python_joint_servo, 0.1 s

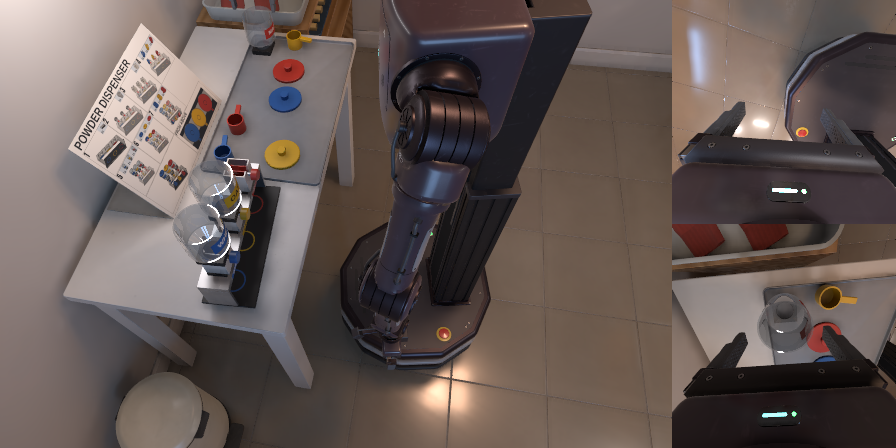R joints 89 60 -125 42 -64 25 -1, 466 -634 911, 0 0 -100, -98 20 0, 110. L joints 16 25 -121 43 -2 -14 119, 116 273 472, 0 0 -100, 0 -100 0, 110. Torso joints 806. Base. Camera 198 645 1807, 4 -50 -87, -100 2 -6
right.servo_j([1.555, 1.049, -2.175, 0.729, -1.121, 0.441, -0.009])
right.gripper.move(0.110)
left.servo_j([0.283, 0.433, -2.119, 0.749, -0.029, -0.237, 2.070])
left.gripper.move(0.110)
torso.move(0.806)
base.move(0.000, 0.000, 0.000)

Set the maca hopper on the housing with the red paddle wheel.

right.servo_j([1.559, 1.055, -2.171, 0.743, -1.122, 0.432, -0.004])
